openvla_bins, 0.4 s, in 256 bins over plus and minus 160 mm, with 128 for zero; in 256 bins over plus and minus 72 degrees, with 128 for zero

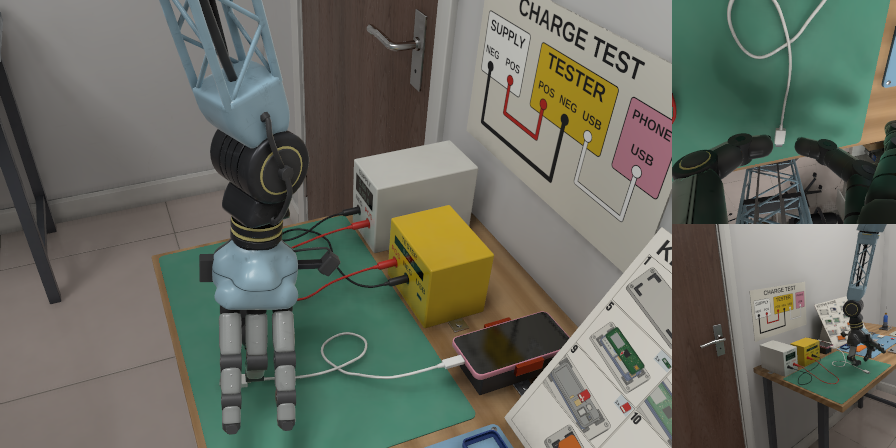R -109 171 843, -9 88 47, 18 48 -86, 25, tips 0 -25 158, 30 125 156, 0 23 160, -30 124 157. Camera 692, 0 -80 -60

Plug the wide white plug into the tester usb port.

128 132 132 128 131 131 43 128 128 128 128 128 128 128 128 128 128 128 128
